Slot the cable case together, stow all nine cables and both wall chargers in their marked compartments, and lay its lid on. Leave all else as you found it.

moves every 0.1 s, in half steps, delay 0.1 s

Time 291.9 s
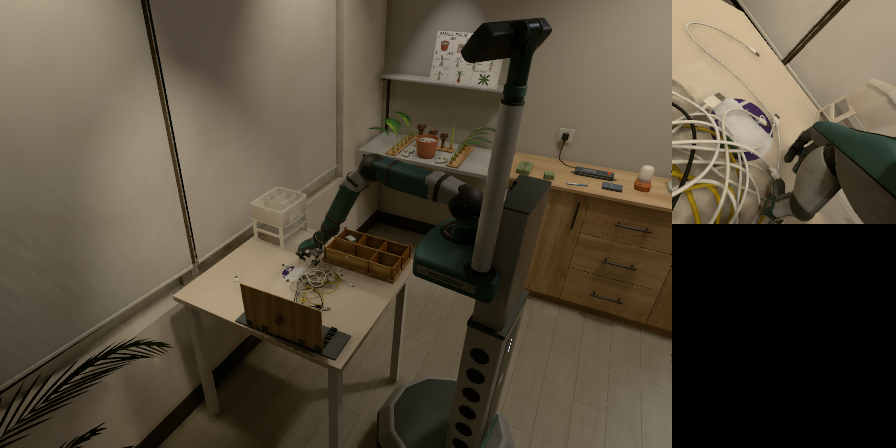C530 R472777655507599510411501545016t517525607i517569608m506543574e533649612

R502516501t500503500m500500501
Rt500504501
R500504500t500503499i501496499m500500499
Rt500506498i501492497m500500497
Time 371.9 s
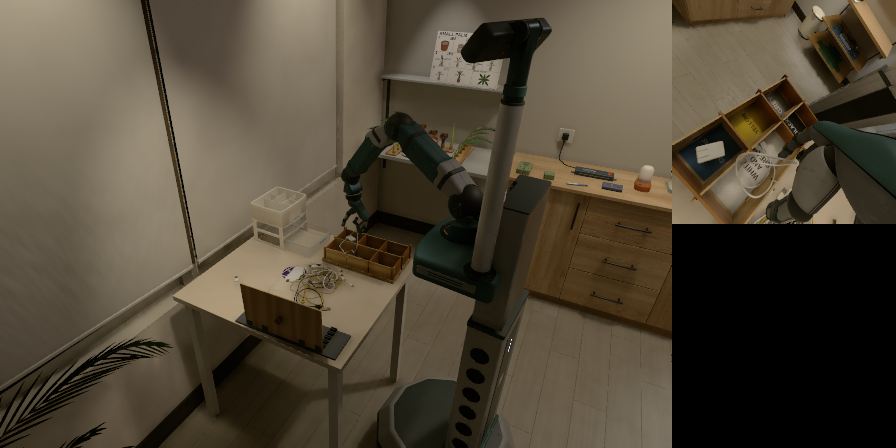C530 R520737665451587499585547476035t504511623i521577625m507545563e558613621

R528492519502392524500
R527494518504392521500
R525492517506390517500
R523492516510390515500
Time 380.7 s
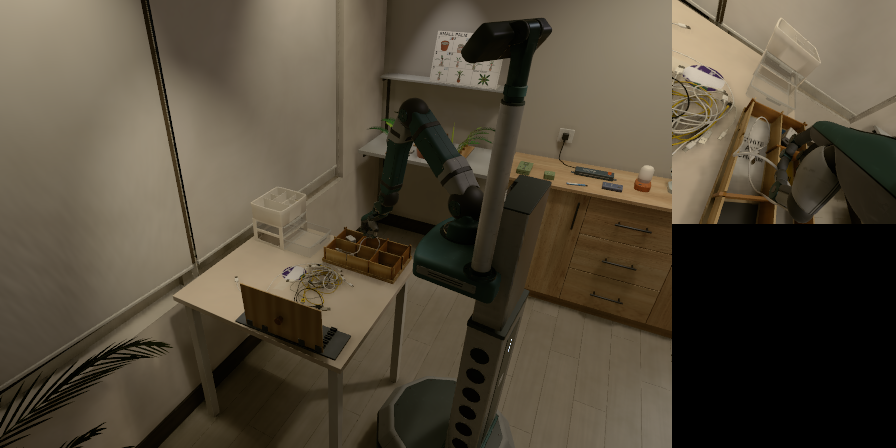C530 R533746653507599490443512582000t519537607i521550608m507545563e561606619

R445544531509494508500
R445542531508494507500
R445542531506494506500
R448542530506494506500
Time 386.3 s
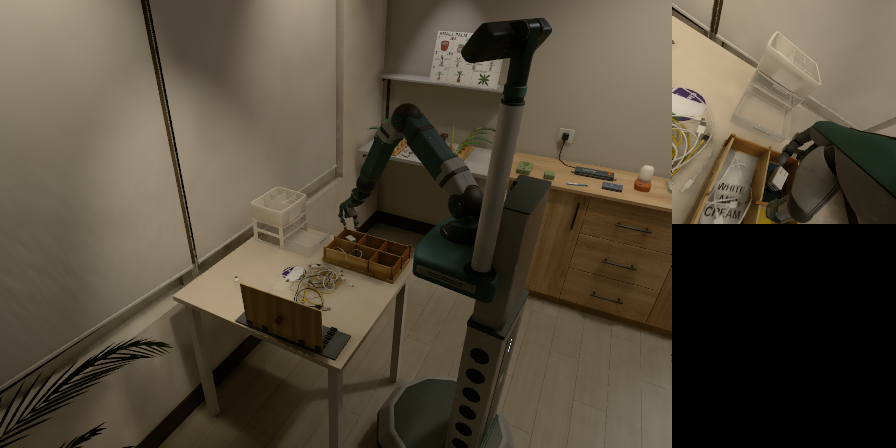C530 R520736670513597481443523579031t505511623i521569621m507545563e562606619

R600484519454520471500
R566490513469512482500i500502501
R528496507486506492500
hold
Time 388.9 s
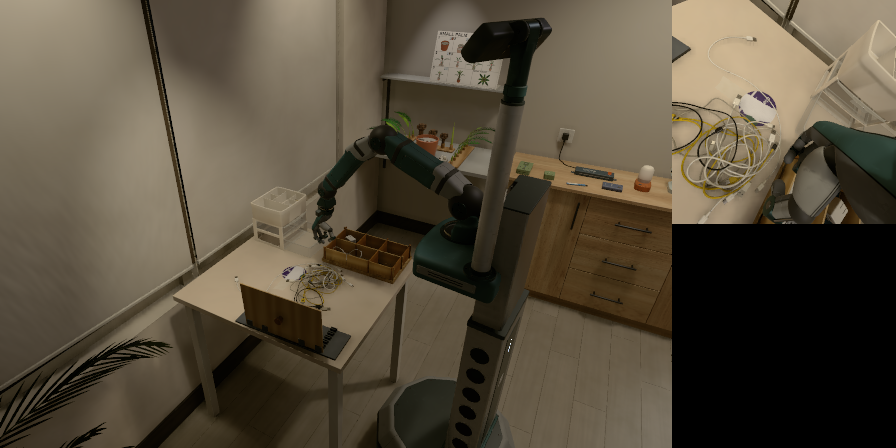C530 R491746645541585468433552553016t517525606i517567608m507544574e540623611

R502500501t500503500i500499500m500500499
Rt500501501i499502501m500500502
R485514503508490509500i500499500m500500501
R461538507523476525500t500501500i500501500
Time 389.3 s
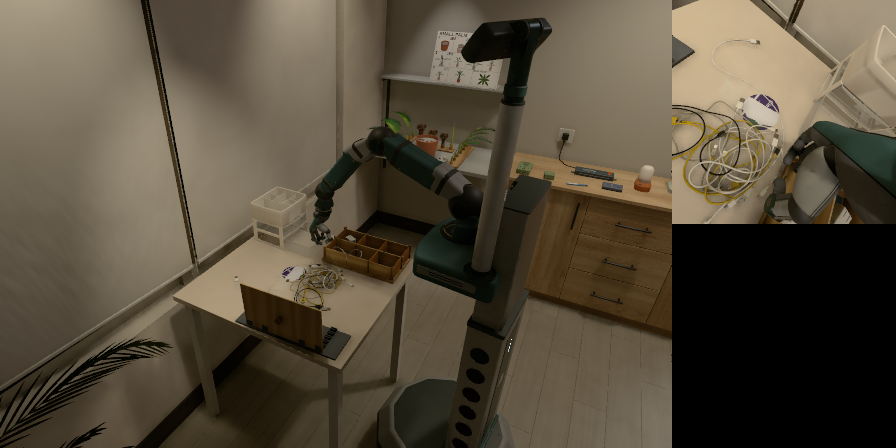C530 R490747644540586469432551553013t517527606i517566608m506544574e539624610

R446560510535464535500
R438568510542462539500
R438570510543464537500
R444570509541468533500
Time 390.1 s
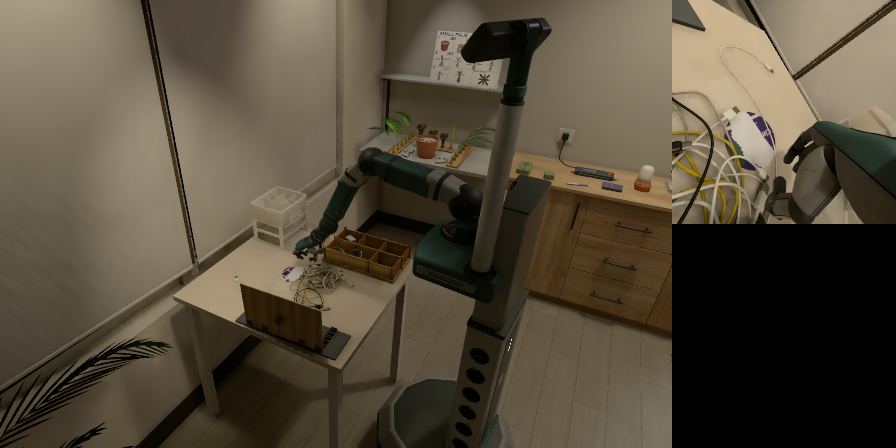C530 R470773650507598520405501531012t517528606i517566607m506544574e531645609

R500540500
R500532500502500501500
R500522500
hold
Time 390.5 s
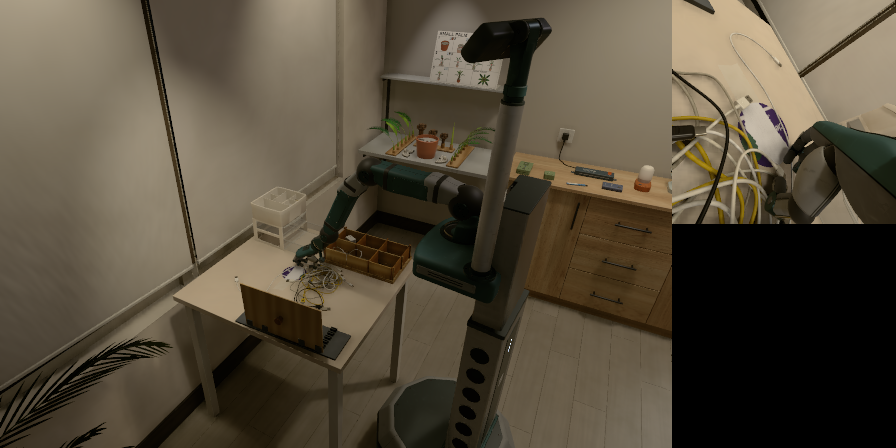C530 R470780650507598521405500531012t517528606i517566607m506544574e531652610

hold
hold
Rt501505500i500495500
hold
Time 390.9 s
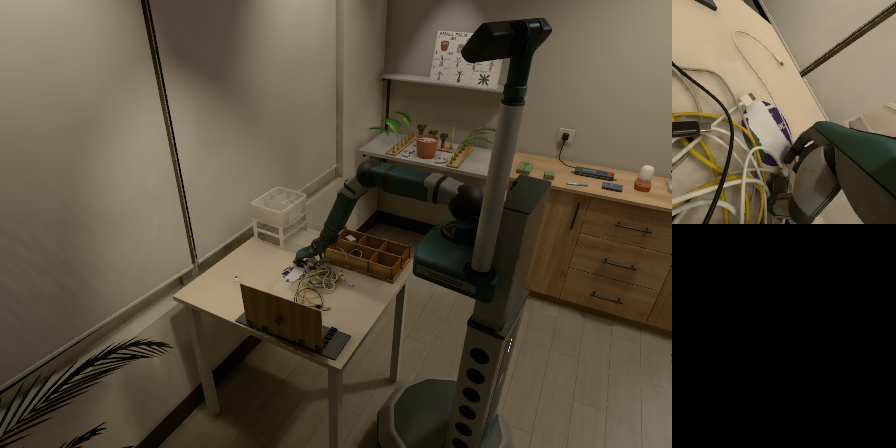C530 R470781650507598521405500531012t517528606i517566607m506544574e531652609

hold
Ri500495500
hold
Rt500502500i500495500
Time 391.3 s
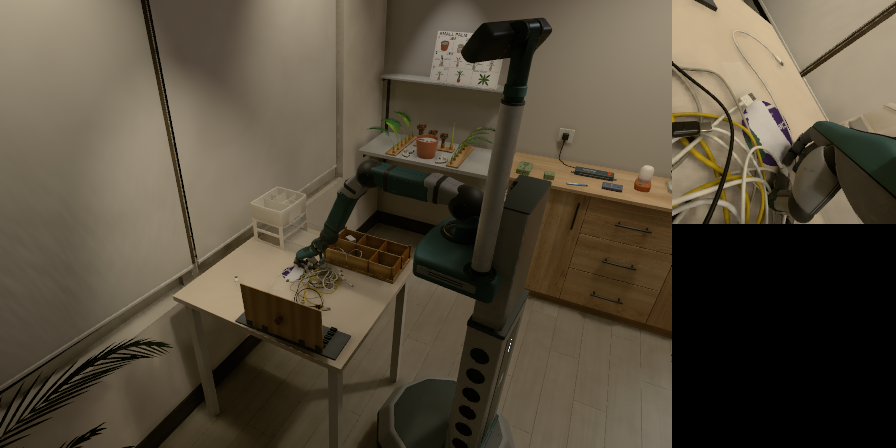C530 R470781650506598521405500531005t517532606i518560608m506544574e531652609

Rt500503500i500495500
Rt500503500i500501500
Rt500500499i500499499
Rt501503498i501496498m500500499
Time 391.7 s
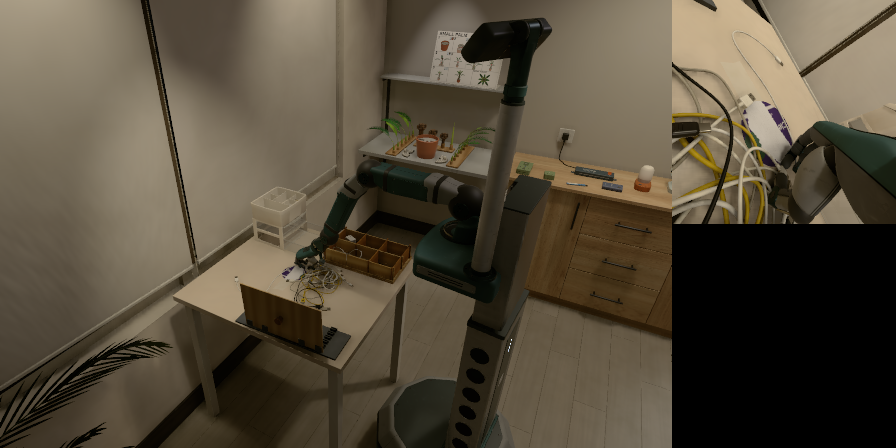C530 R470781650506598521405500531002t517534607i518558608m506544574e531652609

Rt501506497i501493497m500500497
Rt501507497i501493497
Ri501493497m500500497
Rm500500497
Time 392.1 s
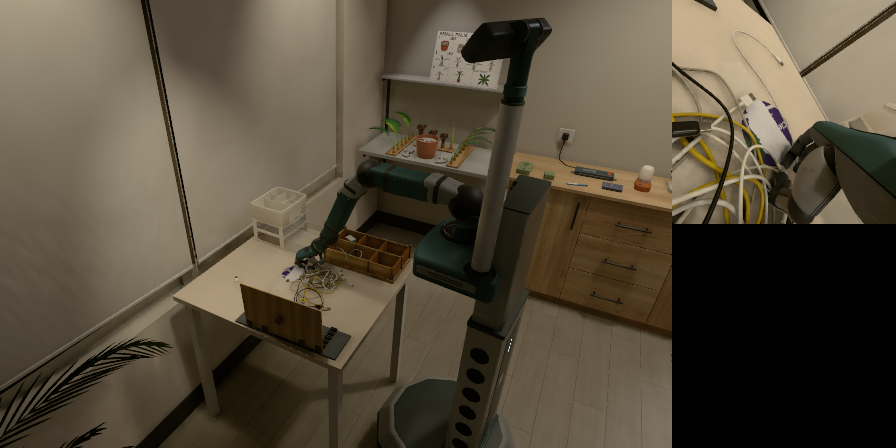C530 R470781650506598521405500531001t517534606i519557607m506544572e531652609

Rt501507497m500500497
Rm500500497
Rm500500497
hold
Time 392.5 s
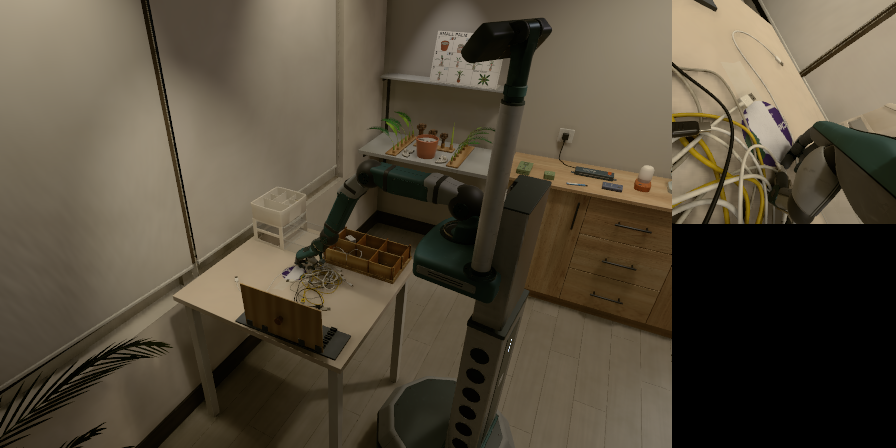C530 R470781650506598521405500531001t518534606i519557608m506544568e531652609

Rm500500497
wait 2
Rm500501498
hold
R500498500
R500492500
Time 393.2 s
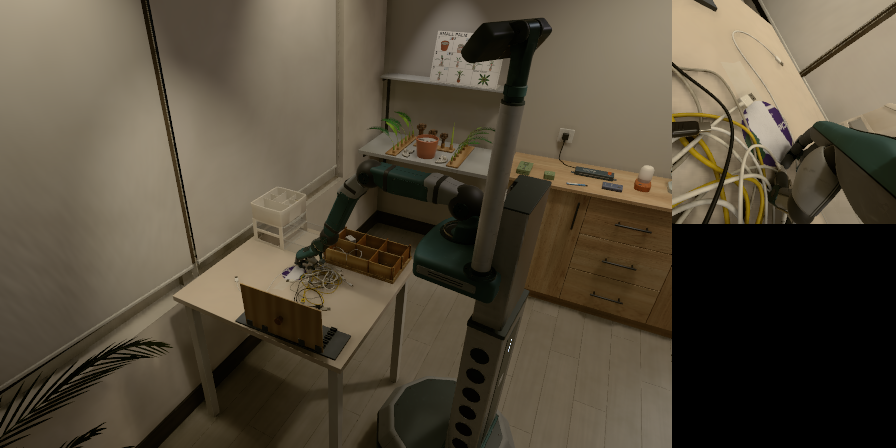C530 R470781650506598521405500531001t518534606i519557608m506545563e531652609

R499482502
R500472500
R500458500
R500448500
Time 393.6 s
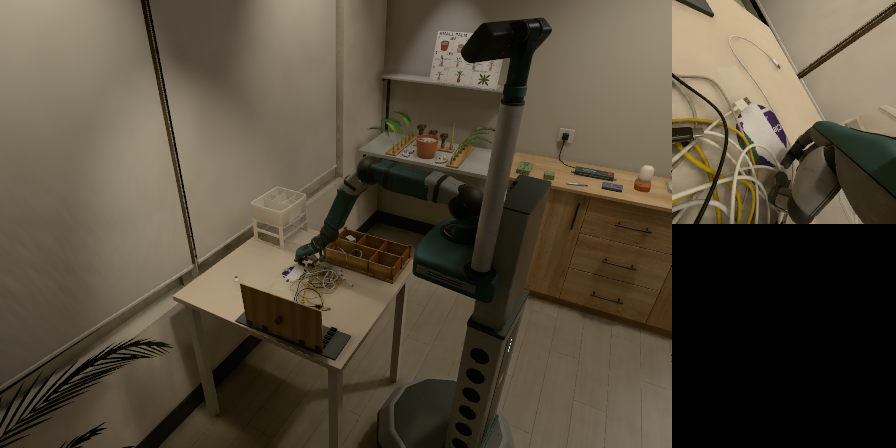C530 R470775650506598521405499531001t518534606i519557608m506545563e531647609

R500454500
R500470500
hold
hold
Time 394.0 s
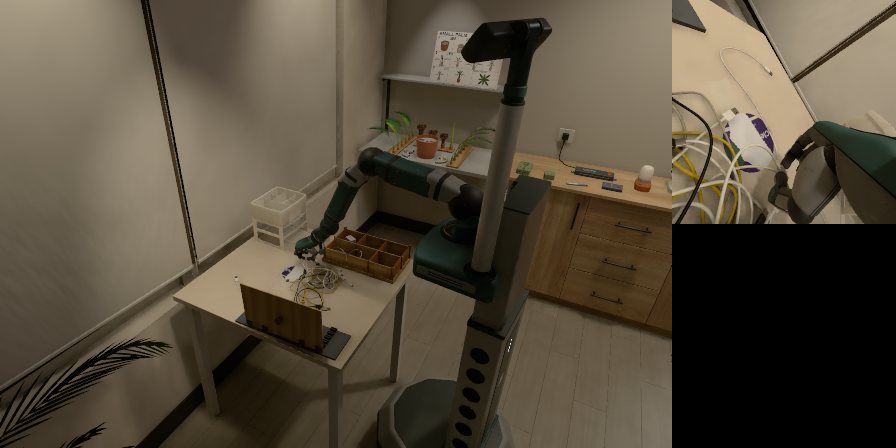C530 R470769650506598521405499531001t518534606i519557608m506545563e532640609

hold
hold
R500498500
R500498500500500500500
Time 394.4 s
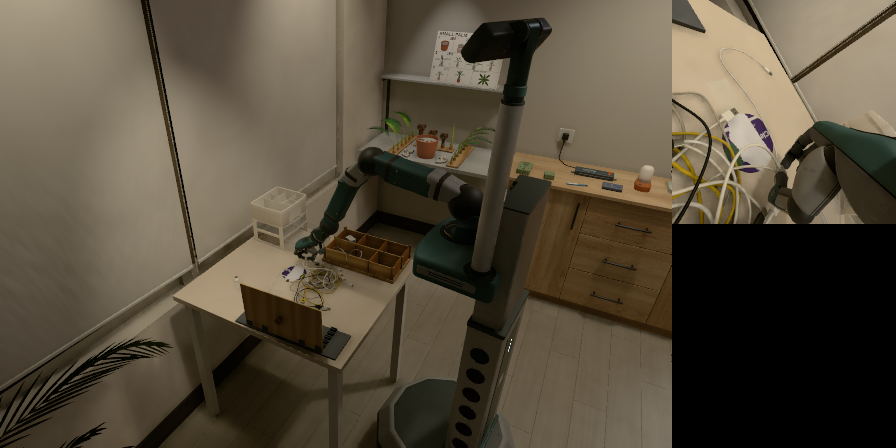C530 R470769650506598521405500531001t518534606i519557608m506545563e532640609

hold
hold
hold
hold
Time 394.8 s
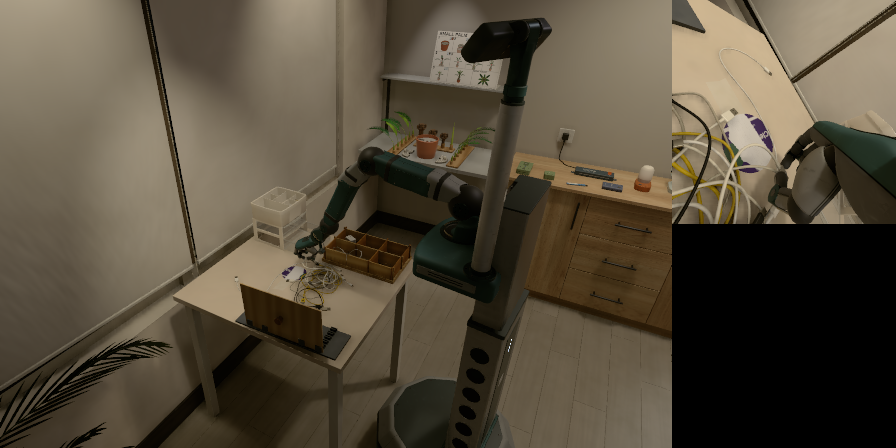C530 R470768650506598521405500531001t518534606i519557608m506545563e532640609

hold
hold
hold
hold
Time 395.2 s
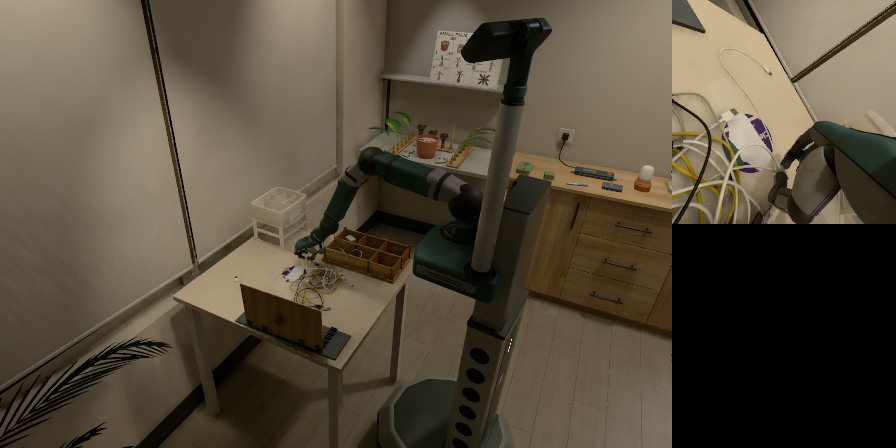C530 R470768650506598521405500531001t518534606i519557608m506545563e532640609

hold
hold
hold
hold
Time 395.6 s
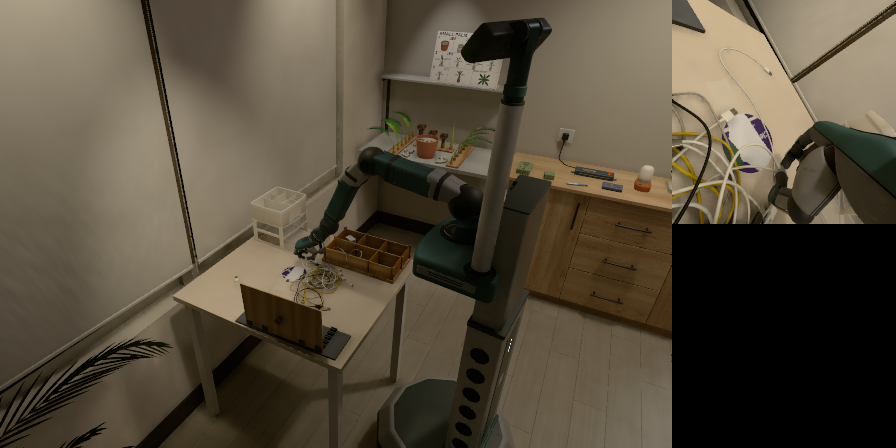C530 R470768650506598521405500531001t518534606i519556608m506545563e532640609

hold
hold
hold
R508462491501492491500
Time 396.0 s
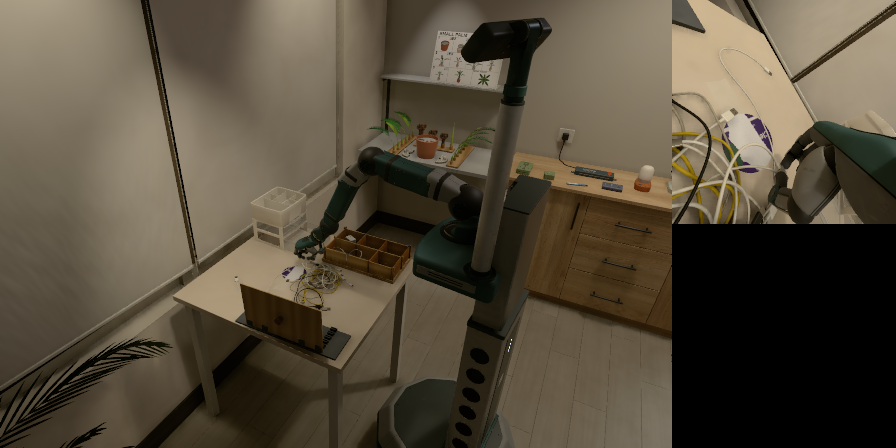C530 R470768650506598521405500531001t518534606i519556608m506545563e532640609

R517426482501482482500
R522404478501478478500
R522406478501478478500
R522408478500476477500
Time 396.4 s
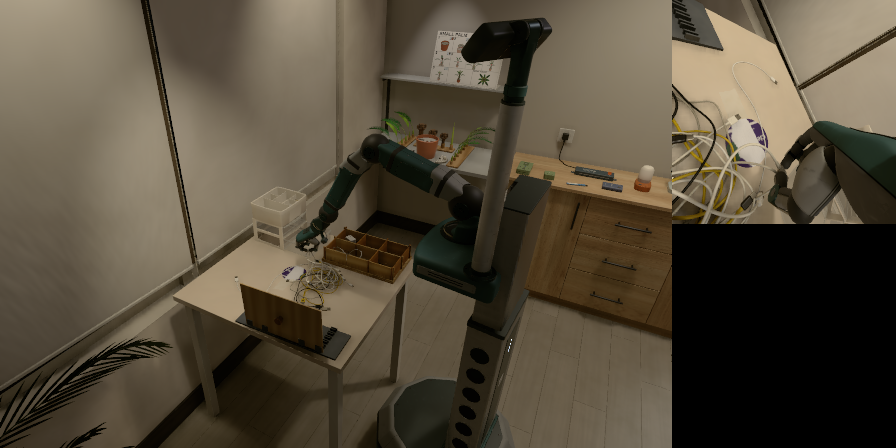C530 R474752646516596524402512518001t518534606i519556608m506545563e535624605

R521414480500478477500
R514442487499486486500i501492496
R506476494
R503498499499498497500
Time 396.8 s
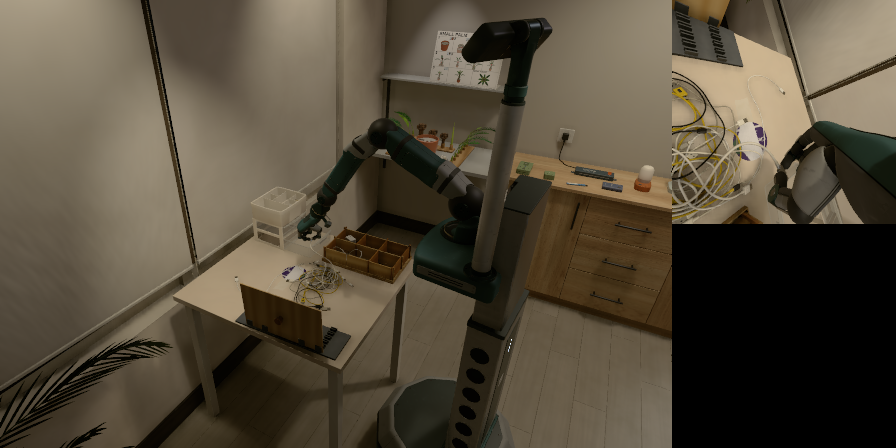C530 R477740643523594526403521508001t518534606i518556608m506545563e539614602

hold
hold
R500500500
hold
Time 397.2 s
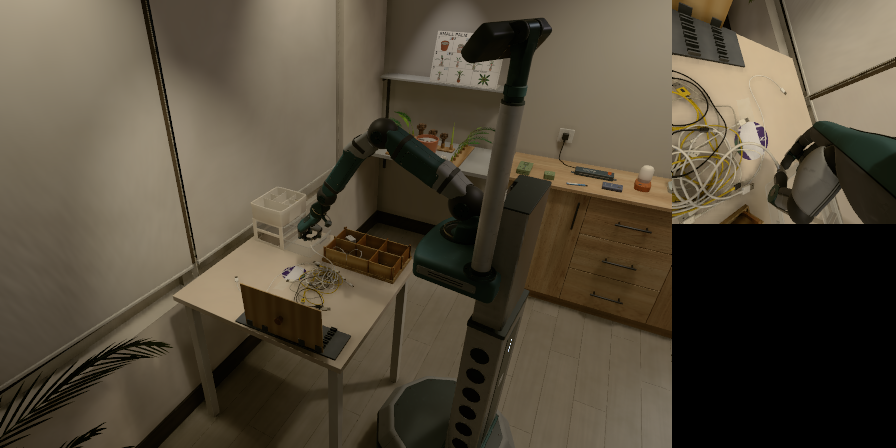C530 R477740643523594526403522508001t518534606i518556608m506545563e539614602

hold
hold
R515450486504478486500
R531402474506454474500
R539372469511440469500
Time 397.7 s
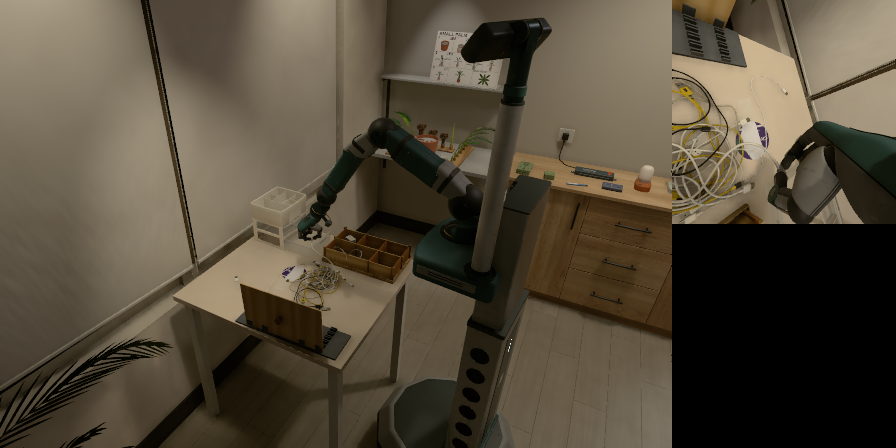C530 R478737643525593528403526503001t518534606i518556608m506545563e540611601

R538370471511436469500
R534368478510434471500
R532366481509434473500
R532362484510432476500
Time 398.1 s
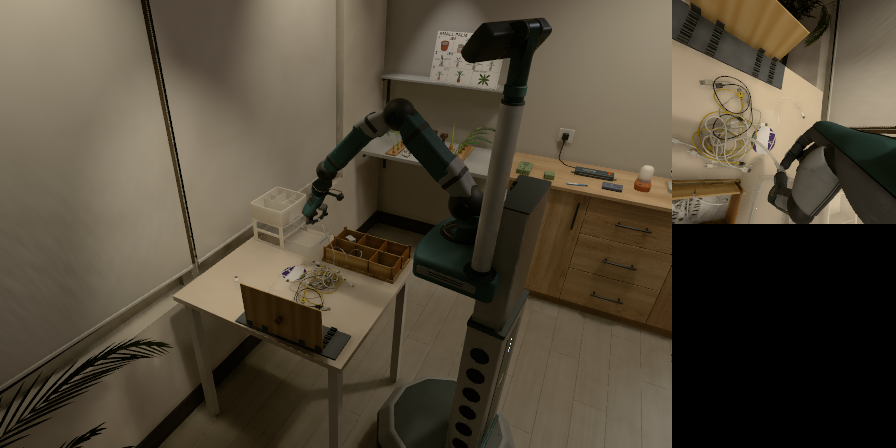C530 R485711637526584547418545465001t518534606i518556608m506545563e551594592

R532362484509432477500
R531362486508434479500
R530362488507436481500
R531360490506440482500
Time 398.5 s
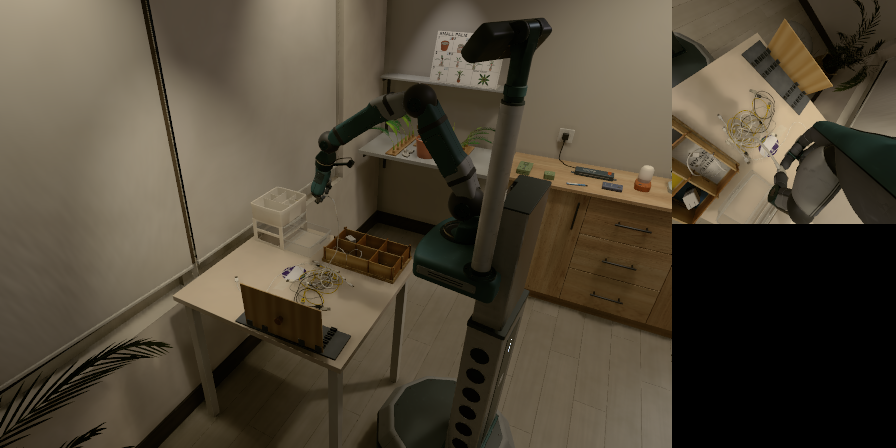C530 R492679634510577564454560435001t518534606i518556608m506545563e567580581

R531358490506442485500
R528360491505446487500
R526360492504450489500
R525360493503454490500
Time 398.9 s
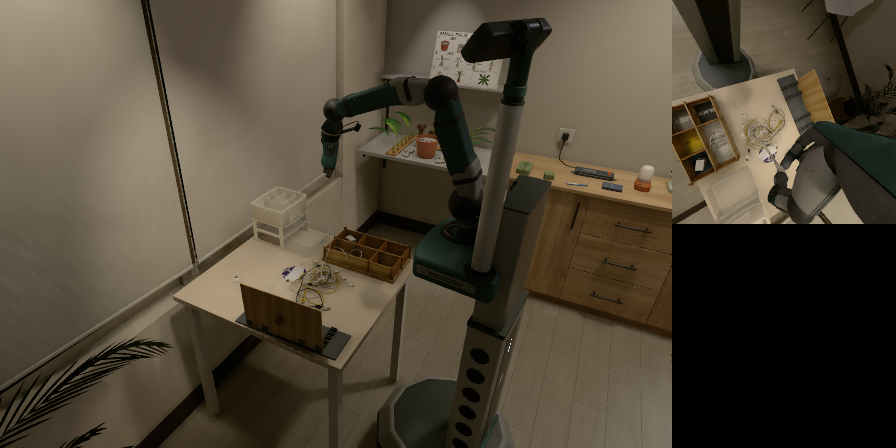C530 R496654632492574567485565426001t518534606i518556608m506545563e576575576

R525360493502456492500
R525358493502456492500
R525358493504458493500
R525360493504458493500
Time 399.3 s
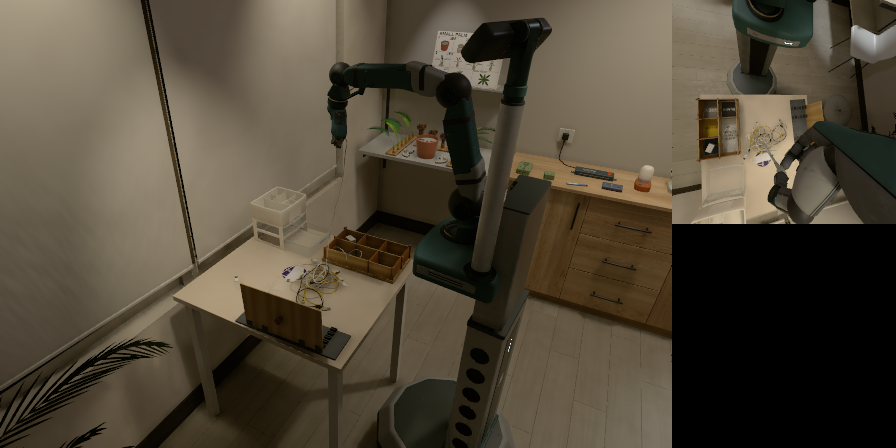C530 R501622630473573563516568428001t518534606i518556608m506545563e584573572

R525358493502458492500
R523358492502458492500
R522370494503460495500
R515416497502474497500
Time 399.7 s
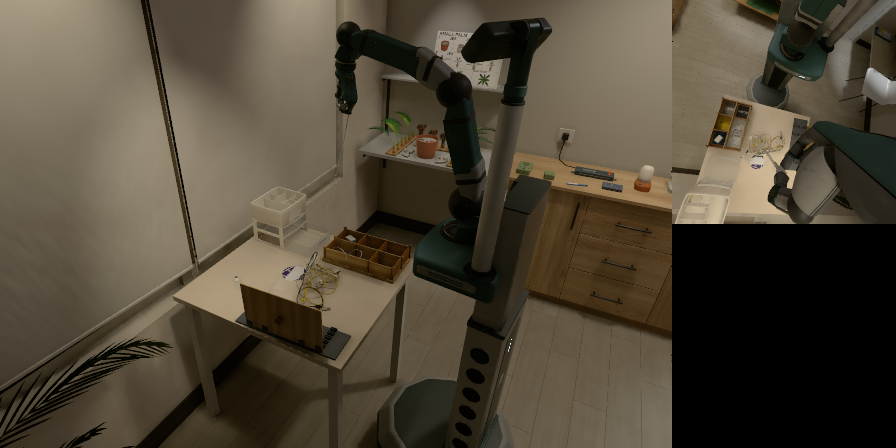C530 R505596628461573555536568436001t518534606i518556608m506545563e582573573

hold
R501494503
hold
hold
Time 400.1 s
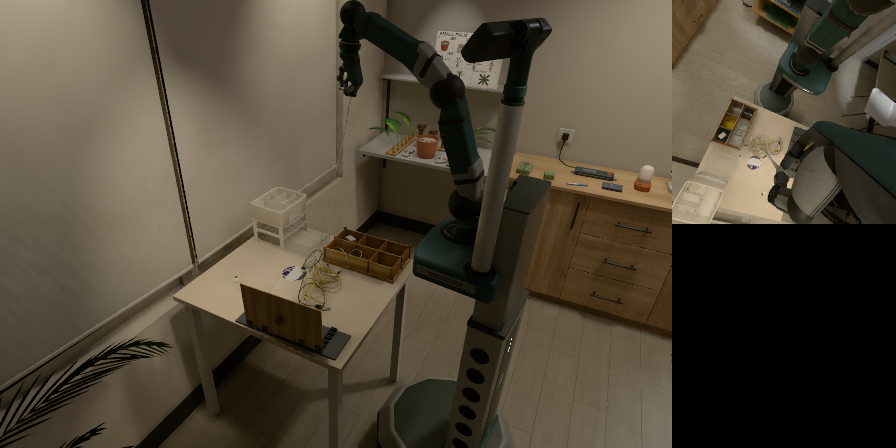C530 R506586627455574551544568441001t518534607i518556608m506545563e579574575

hold
hold
hold
hold
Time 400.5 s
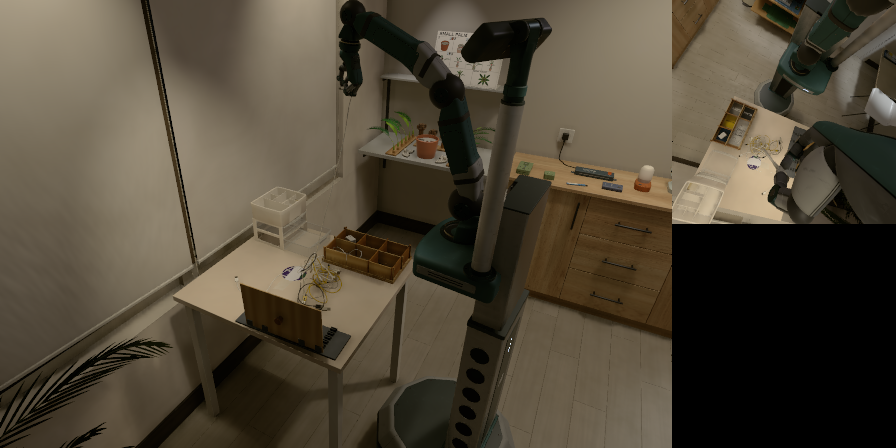C530 R506586627455574551544568441001t518534607i518556608m506545563e579574575

hold
hold
hold
hold
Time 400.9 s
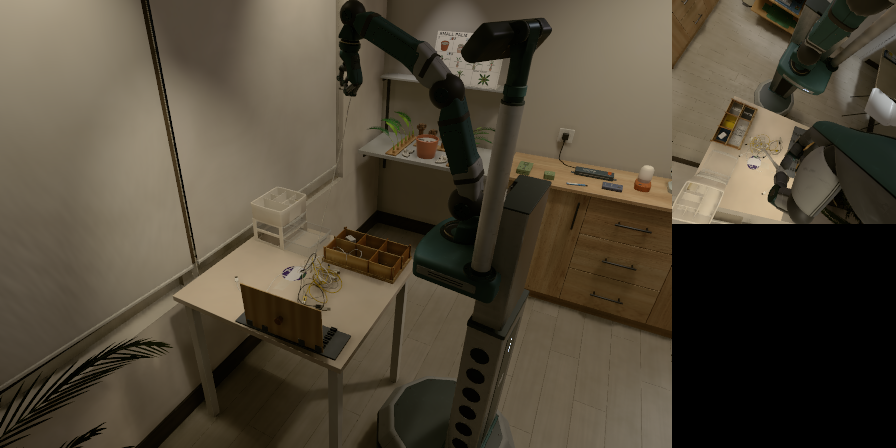C530 R506586627455574551544568441001t518534607i518556608m506545563e579574575

hold
hold
hold
R504552500504500505500
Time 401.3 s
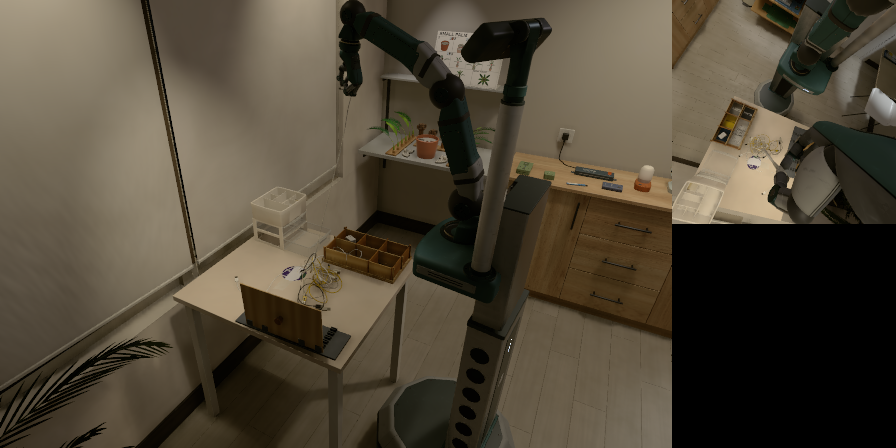C530 R506586627455574551544568441001t518534607i518556608m506545563e579574575

R509608501506502510500
R515636497508502514500
R515636497508500514500
R511628497507500511500
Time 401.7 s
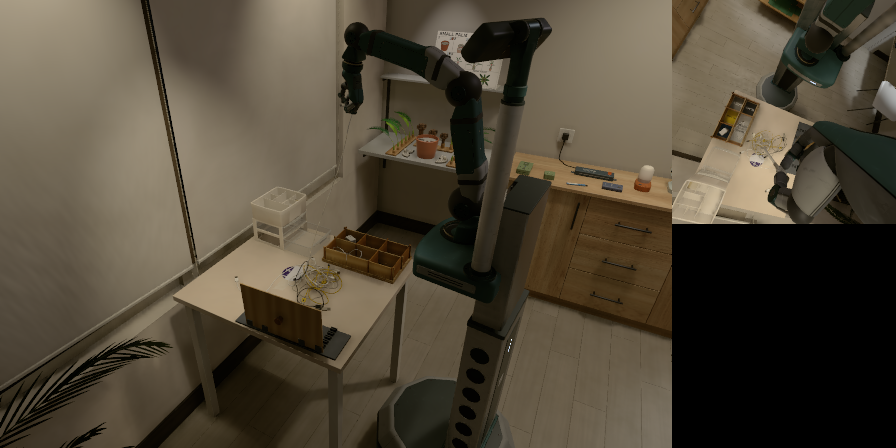C530 R507603627452569554540572443001t518534606i518556608m506545563e591571568

R506528497505500507500
R504394498
R501312498
R501384498
